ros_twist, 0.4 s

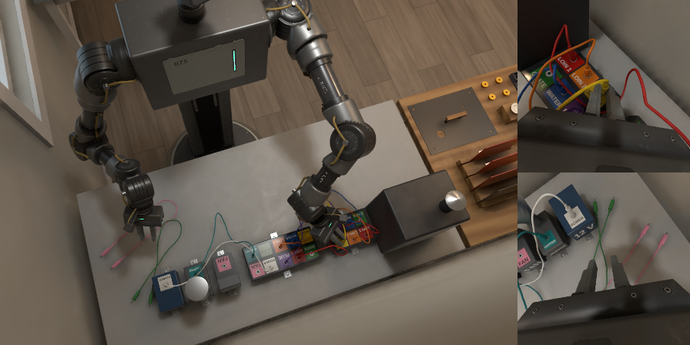R 431 -318 125, 47 -17 -87, -34 -94 0, 26. L 631 276 72, 57 44 -70, 62 -79 0, 11. Base. Camera 778 -96 1489, -31 13 -94, 32 95 2

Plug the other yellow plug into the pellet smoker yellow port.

right_twist: {linear: {x: 0.000, y: 0.000, z: 0.000}, angular: {x: 0.00, y: 0.00, z: 0.00}}
right_gripper: {position: 0.026}
left_twist: {linear: {x: 0.000, y: -0.001, z: -0.018}, angular: {x: 0.00, y: 0.00, z: 0.00}}
left_gripper: {position: 0.000}
cmd_vel: {linear: {x: 0.000, y: 0.000}, angular: {z: 0.000}}
